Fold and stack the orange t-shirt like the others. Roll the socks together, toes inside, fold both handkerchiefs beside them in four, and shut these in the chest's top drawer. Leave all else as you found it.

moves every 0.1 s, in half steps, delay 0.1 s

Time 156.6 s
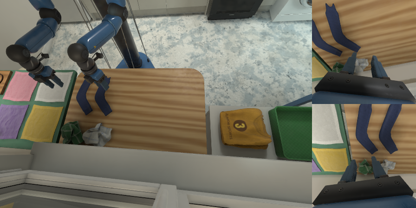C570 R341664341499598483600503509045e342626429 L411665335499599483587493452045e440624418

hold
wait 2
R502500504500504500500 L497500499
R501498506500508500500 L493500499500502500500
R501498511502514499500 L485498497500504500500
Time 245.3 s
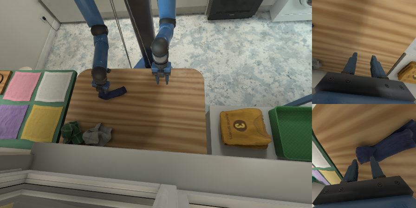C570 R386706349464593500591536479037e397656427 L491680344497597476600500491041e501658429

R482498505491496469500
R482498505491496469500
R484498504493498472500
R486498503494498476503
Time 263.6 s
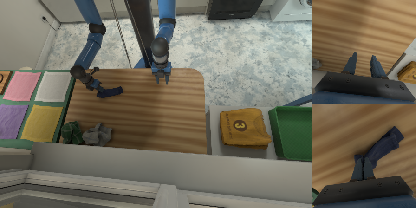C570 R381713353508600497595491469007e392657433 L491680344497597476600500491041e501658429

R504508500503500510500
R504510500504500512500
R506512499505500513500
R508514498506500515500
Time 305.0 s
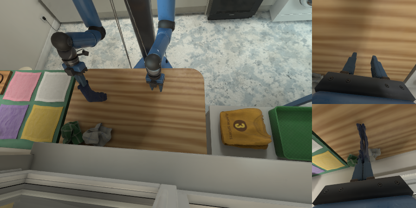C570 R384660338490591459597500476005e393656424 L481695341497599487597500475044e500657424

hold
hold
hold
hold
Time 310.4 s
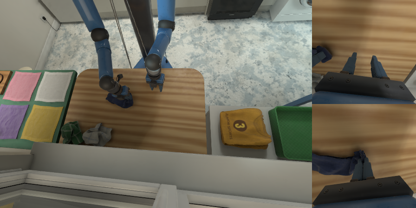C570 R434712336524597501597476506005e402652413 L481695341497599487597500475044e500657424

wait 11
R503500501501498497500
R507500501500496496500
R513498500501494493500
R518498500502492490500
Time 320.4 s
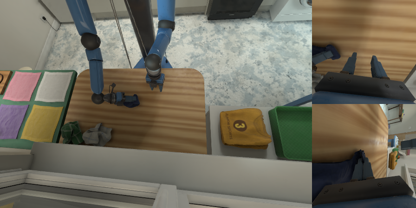C570 R442716335582555514554416509005e394645396 L481695341497599487597500475044e500657424

R487500497501500497500
R487502497
R490504498
R491504500
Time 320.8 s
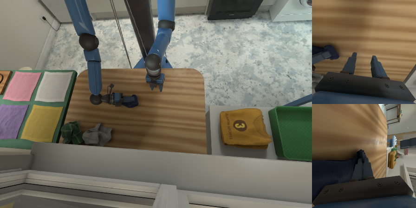C570 R439716334583553514552415509005e393643394 L481695341497599487597500475044e500657424

R492502497
R493502499
hold
R498500501
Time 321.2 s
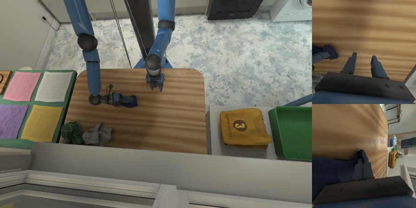C570 R437717334583553514553415509005e392642393 L481695341497599487597500475044e500657424

hold
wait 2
R500502500500500500508
R500502500500500500510
R501500502500500500504
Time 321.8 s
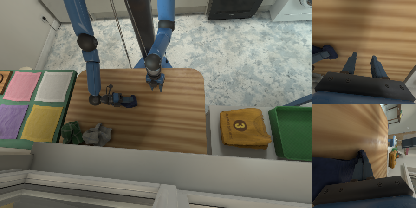C570 R437718334583553514553415509005e392642392 L481695341497599487597500475044e500657424

R503498501500500500505
hold
R503498501
R501496502
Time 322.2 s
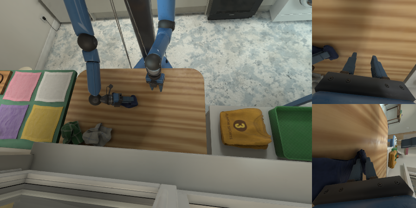C570 R437717334583553514553415509014e392642393 L481695341497599487597500475044e500657424

R496494502500500500503
R490490498
R487490497
R486490498
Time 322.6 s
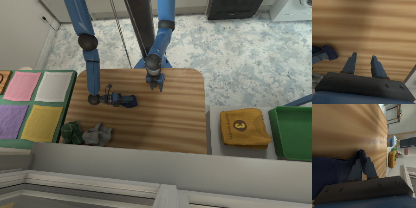C570 R436715334583553514553415509017e392643394 L481695341497599487597500475044e500657424

R486492498
R487492497
R490492498
R493494499
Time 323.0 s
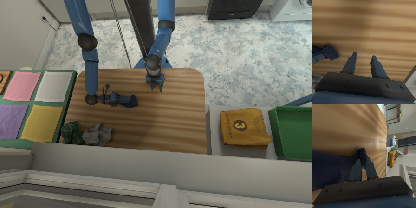C570 R433714333583553514553415509017e390644395 L481695341497599487597500475044e500657424

hold
R497498499
hold
hold
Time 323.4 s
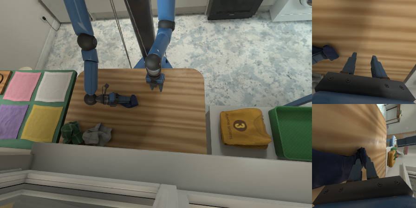C570 R432713333583553514553415509017e390644395 L481695341497599487597500475044e500657424

hold
R496498502501502502500
R492496502500504504503
R488496504499506512500
R487494505498508517507
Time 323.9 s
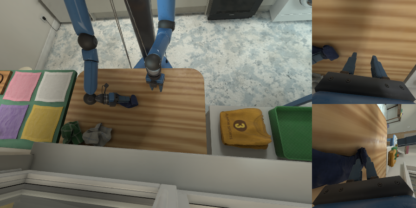C570 R431713334583555513554416508017e390645397 L481695341497599487597500475044e500657424

R482494505498512523500
R479494504499514525505
R478494505498514526500
R476494506499514528504
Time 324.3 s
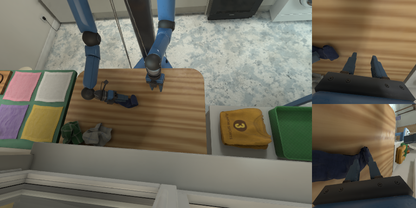C570 R427712334573568506568426504029e391650408 L481695341497599487597500475044e500657424

R476494506499514528500
R476494506499514528500
R474496507500516527500
R475498508504516525505
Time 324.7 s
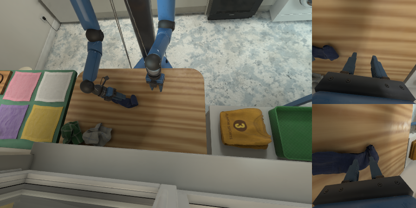C570 R422710336558582498582442496033e393654416 L481695341497599487597500475044e500657424

R477500507504516525500
R477502507507516526500
R477504507507514526500
R475506508507514526504
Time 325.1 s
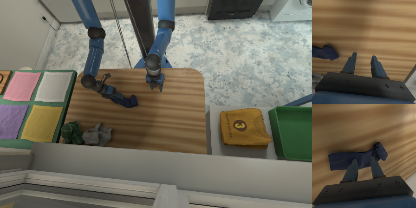C570 R417710337540591495590460484038e394655420 L481695341497599487597500475044e500657424

R476504510507516526500
R478504509507516526500
R478504509507516526500
R478504509507516526504
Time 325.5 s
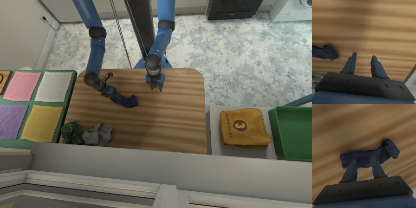C570 R411711339521598496593479471042e396655422 L481695341497599487597500475044e500657424

R480502508505514522500
R483502506505510518500
R488502506505508513500
R491500505502506508500
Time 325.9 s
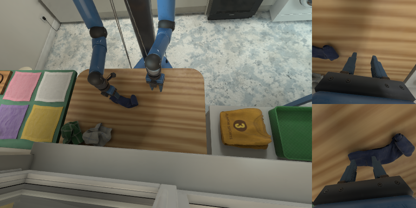C570 R407712341504600499592496461046e397655421 L481695341497599487597500475044e500657424

R495500503
hold
hold
hold
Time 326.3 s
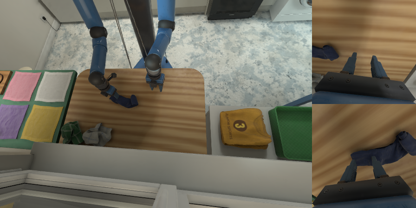C570 R406712342500600500591500458046e397655421 L481695341497599487597500475044e500657424

R493498499500498500500 L486502498
R482496500500496500500 L470504498500502500500
R476494501500494500500 L456504498
R471492501500492500500 L447504498502502499503
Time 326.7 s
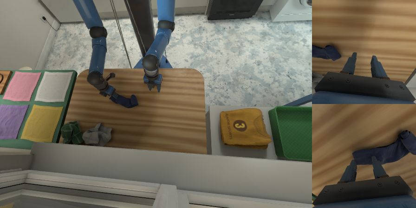C570 R403712342500600500592500460046e397655421 L477695341497599487597500474044e499657424

R465490502500488500500 L437506496504504500500
R461490502500486500500 L430506495504506500504
R458490501501486502500 L426508495504506498500
R456488502501488502500 L421508495504504498505
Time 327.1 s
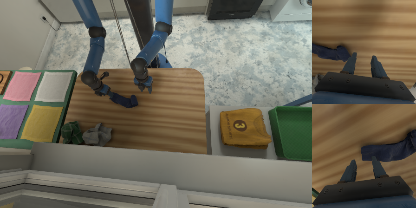C570 R395710342500600500595500469046e395655422 L462697340497599489596500471046e495656419

R455488500500488500500 L419508495503504501500
R454488501500486500500 L417508496503504501500
R454488501500486500500 L419510496504504500500
R454488501500486500504 L422512497504504500500
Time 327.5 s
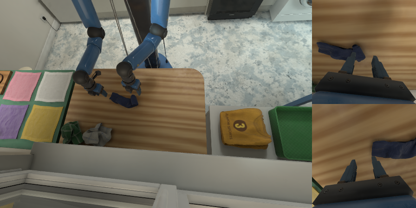C570 R385707343500600500598500479046e393655422 L444699339498600492595499468049e488654412

R453490500500484496500 L425514498504506500500
R452490498500482491507 L427516502504506500500
R450490499499482489500 L429516503504506498500
R450490499499484489504 L432518503504506498500
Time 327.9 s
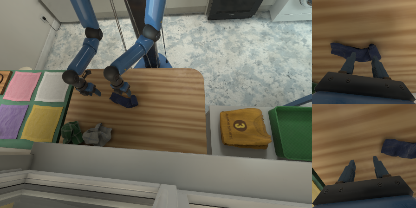C570 R375705342505600500599495491053e390655420 L428703339499600496594500465049e479650405

R452492498501484488500 L435520504504506500500
R454492499501482488503 L439520504504506500500
R461492498499482489500 L445520503503506501500
R468494499500484491500 L452522502503506501500
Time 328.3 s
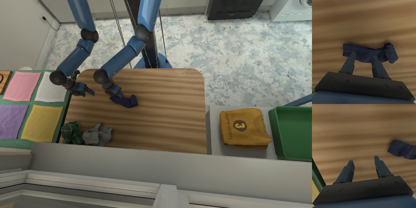C570 R364703342514599501599486504060e385653417 L414707340500600499592500460049e469644400

R473494500501490493500 L463522503
R480496501500494496500 L472522503500500500500
R488498499500496496500 L480522501
R494498501 L487518500
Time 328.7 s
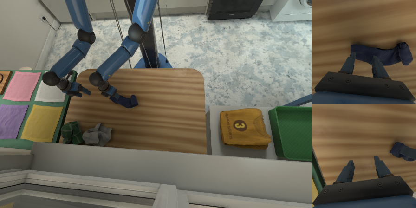C570 R359702342519598502597481512060e381652414 L406712341500600500591500459049e463639396

R496498502502498499500 L492516502
R498500501 L494512501
hold
L500502500
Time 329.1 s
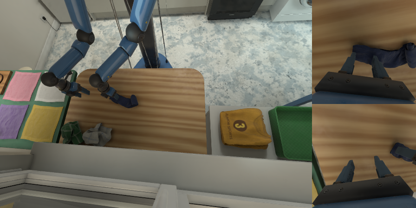C570 R358702342520598503597479513060e380651413 L404716341500600500591500459049e460637395

R500498500
hold
R500498500499500498500
hold
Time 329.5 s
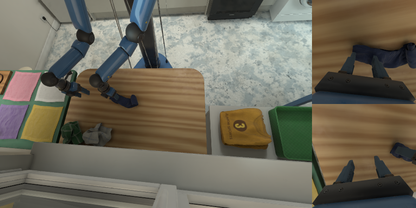C570 R358702342520598503597479513060e380651413 L404716341500600500591500459049e460637394

L500504500
L502510499
L502512499
L502514499
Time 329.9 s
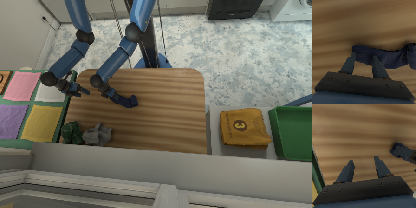C570 R358702342521598503597479513060e380651413 L404717340500600500591500459049e460636394

L502516499
L502516499
L500512500
L500508500
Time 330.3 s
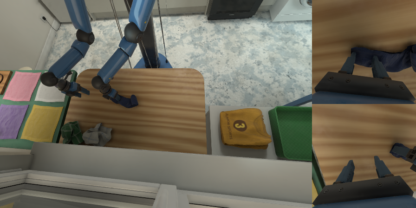C570 R358702342521598503597479513060e380651413 L405721340500600500591500459049e459635393

L501508502
hold
L501508502
hold
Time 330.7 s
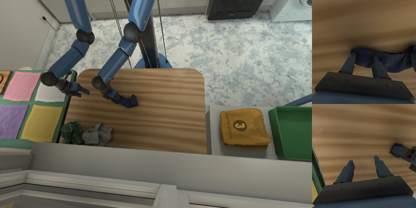C570 R358702342521598503597479513060e380651413 L405721340500600499591500459049e458634393

hold
L504506500502500499494
L506506499501500502490
L510506497501500502490
L512506496500500500490
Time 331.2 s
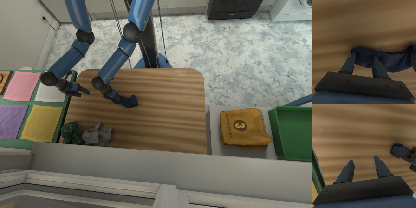C570 R358702342521598503597479513060e380651413 L405721340500600500591500459049e458634392

L511506499500500500490
L511506499502500499490
L509506500502500499493
L511506499500500500490
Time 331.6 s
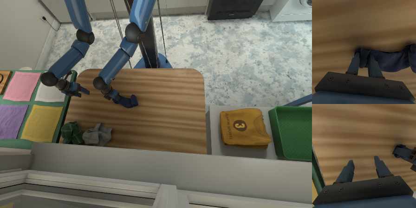C570 R358702342521598503597479513060e380651413 L407721339500600500591500459028e459635393

L511506499501500502493
L513506498502500499491
L513506498
L510506497500500500497
